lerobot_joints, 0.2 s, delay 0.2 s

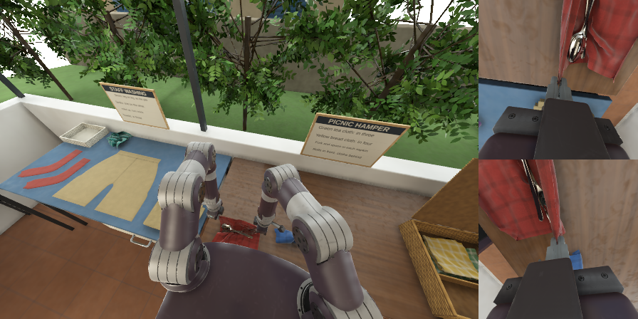R joints -33 56 32 94 6 -2 -61, 330 -16 71, 1 0 -100, 100 -3 1, 2. L joints 10 50 41 96 -2 -8 -100, 338 238 71, 1 -1 -100, -100 4 -1, 6. Torso joints 882. Base. Head 15 48. Camera 19 22 956, 64 17 -75, 26 -97 0
{"right_j1.pos": -32.8, "right_j2.pos": 55.5, "right_j3.pos": 32.3, "right_j4.pos": 94.1, "right_j5.pos": 5.7, "right_j6.pos": -2.5, "right_j7.pos": -61.3, "right_grip.pos": 2, "left_j1.pos": 10.2, "left_j2.pos": 50.5, "left_j3.pos": 40.9, "left_j4.pos": 96.2, "left_j5.pos": -2.3, "left_j6.pos": -8.0, "left_j7.pos": -100.0, "left_grip.pos": 7, "t1.pos": 882.0, "forward.pos": 0.0, "left.pos": 0.0, "turn_left.pos": 0.0, "pan.pos": 15.0, "tilt.pos": 48.1}

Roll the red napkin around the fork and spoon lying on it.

{"right_j1.pos": -32.8, "right_j2.pos": 51.7, "right_j3.pos": 31.4, "right_j4.pos": 98.4, "right_j5.pos": 6.8, "right_j6.pos": -1.8, "right_j7.pos": -62.3, "right_grip.pos": 0, "left_j1.pos": 11.2, "left_j2.pos": 46.2, "left_j3.pos": 40.7, "left_j4.pos": 99.9, "left_j5.pos": -4.2, "left_j6.pos": -7.1, "left_j7.pos": -98.8, "left_grip.pos": 7, "t1.pos": 881.9, "forward.pos": 0.1, "left.pos": 0.0, "turn_left.pos": 0.0, "pan.pos": 15.0, "tilt.pos": 48.1}
